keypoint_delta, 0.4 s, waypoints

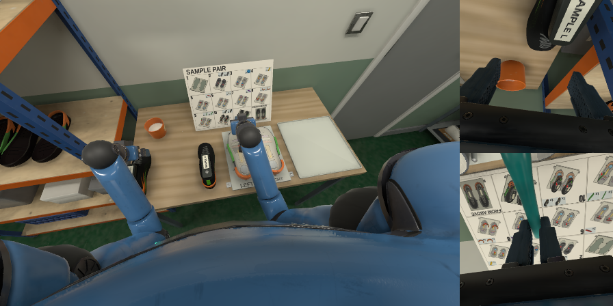R 42 556 493, -10 55 83, -99 5 -15, 15. L -382 558 314, -21 85 48, -97 -13 -20, 94. Base. Head -10 60. Camera 702, 0 87 50, 100 0 0

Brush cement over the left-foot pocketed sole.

R501511500486500498512499502 L501500500 B500500500 E499500
